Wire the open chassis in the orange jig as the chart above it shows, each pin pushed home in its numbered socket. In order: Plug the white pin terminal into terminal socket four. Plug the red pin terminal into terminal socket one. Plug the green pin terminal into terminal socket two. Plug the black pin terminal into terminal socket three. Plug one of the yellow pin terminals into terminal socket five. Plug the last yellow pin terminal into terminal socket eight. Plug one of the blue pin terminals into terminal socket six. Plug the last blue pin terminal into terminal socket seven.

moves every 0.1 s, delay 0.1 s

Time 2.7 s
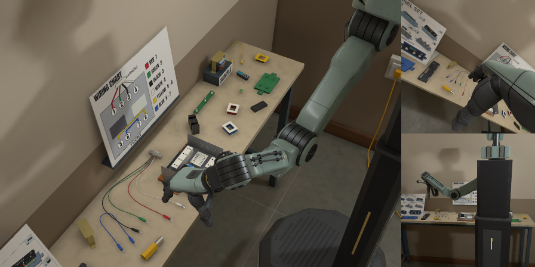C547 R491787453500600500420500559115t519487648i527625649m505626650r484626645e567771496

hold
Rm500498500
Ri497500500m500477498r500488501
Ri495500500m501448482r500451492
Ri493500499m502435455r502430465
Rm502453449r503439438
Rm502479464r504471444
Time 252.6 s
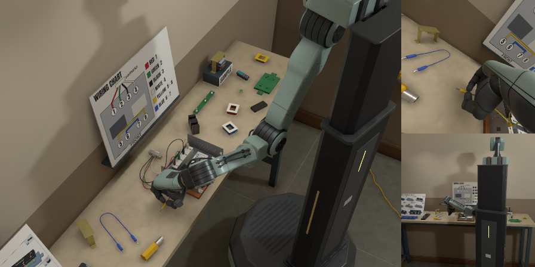C547 R473853507496600502419496558000t522544629i525566631m508553580r487550571e559823550

R507474509515490499500t501505498m500501498r500501498
R509475511516491498500t501505497i501495497m500501497
R511477513516491498500t501506497i501494497r500501498
R513478516516491498500m500500498
R515478519516491498500
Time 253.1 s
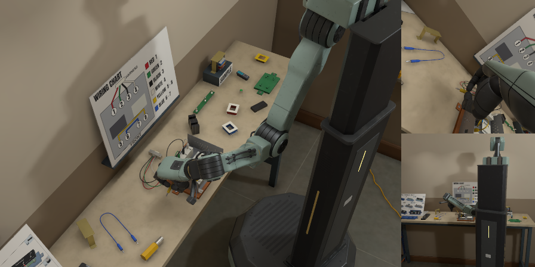C547 R478838515496595530409484540000t522544629i525566631m508554577r487552568e561823548

R517480523516492498500
R519483528517492498500
R521487532517492498500
R524492533517493497500
R525497533517493496500
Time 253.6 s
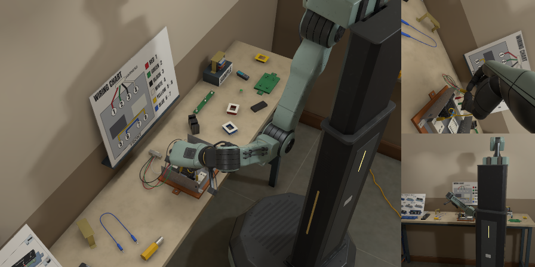C547 R488828530493582556404479518000t523544629i525566631m508554576r487552568e570829555

R525501532517493496500
R524504529518493496500
R523506527517494496500
R522508525517494495500
R520510523517494495500t500505497r500500499
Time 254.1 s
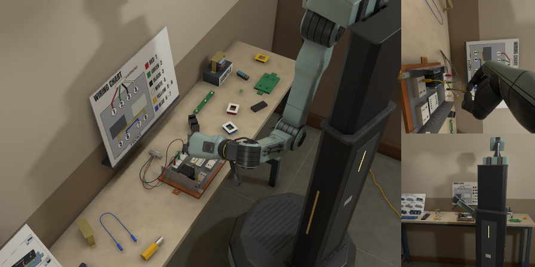C547 R502829547489562578401484499000t523544629i525566631m508554576r487552568e583835570

R517511520515495496500t500505498i501495498
R515512517513495496500t500503499i501497499m500500501r500500501
R511514513510496497500m500500502r500499502
R507516508507498498500t500503498i500497498m500499503r500499503
R504514504504499498500m500499503
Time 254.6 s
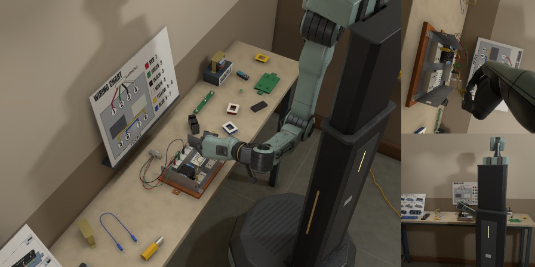C547 R510835558485541590401493486000t522544629i525565631m508553578r487551569e591838581

hold
hold
R500500500
hold
hold
hold
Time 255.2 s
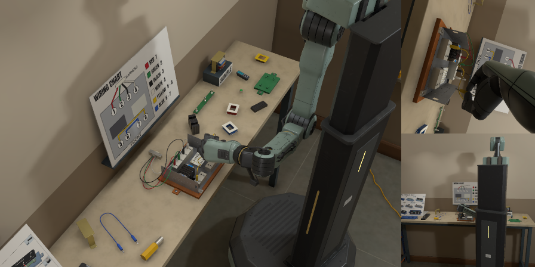C547 R510837558485540590401494486000t522544629i525565631m508553580r487551570e592838582

hold
R501508499501499499500
R501516499502499499500
R501518499502499499500
R500518499502499498500
R500515500501500499500t501504498r500499501
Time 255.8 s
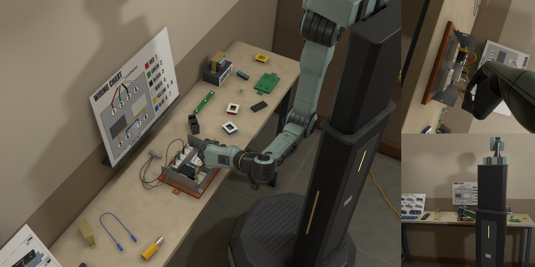C547 R511845557484537591401497484000t522544629i525565631m508553580r487551570e592838583

R500511500
R500508500
R500507500
R500506500
R500505500
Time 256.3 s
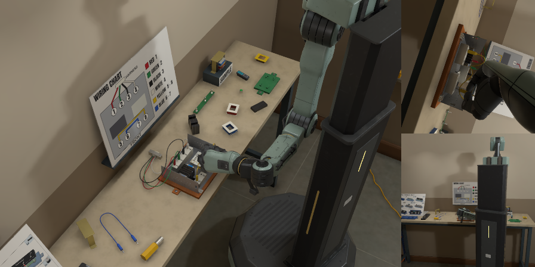C547 R511849557485537591401497485000t522544629i525566631m508553580r487550571e593838584

hold
Ri501496498r500501499
Rt501505498m500501499
Ri501495497m500501498r500501498
Rm500501497r500501498
Rt501506497i501494497r500501498
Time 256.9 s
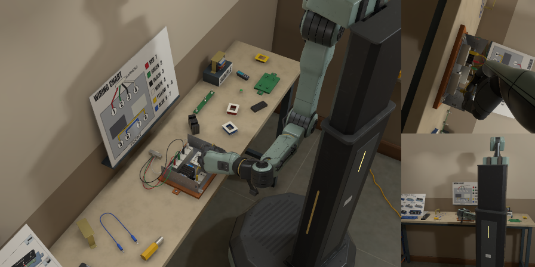C547 R511850557484538591401497484000t522544629i525566631m508554578r487551570e593838584

hold
Rt501505497i501495497m500500499r500500499
Rt501503498i501497498m500500501
Rm500500502r500499502
Rt501504498i501496498m500499503
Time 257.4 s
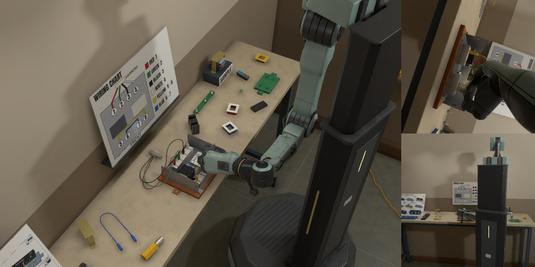C547 R511850557484538591401497484000t522544629i525566631m508554577r487551568e593838584

R500502500t501506497i501494497m500500501r500500501
R501503501t501507497i501493497m500500499
R501504501t501508497i501492496m500501498r500501498
R500505501t501509496i501491495
R500504500t502510495m500500499
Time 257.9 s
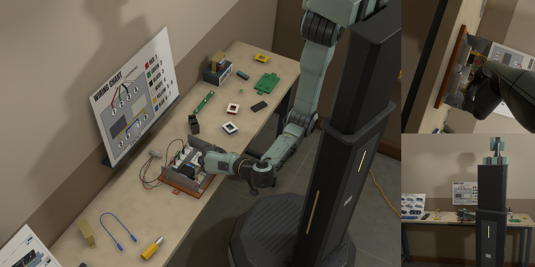C547 R511851558484538591401497485000t521545629i525566631m508554577r487552568e593838585

Ri502490494m500500499
hold
hold
hold
hold
hold
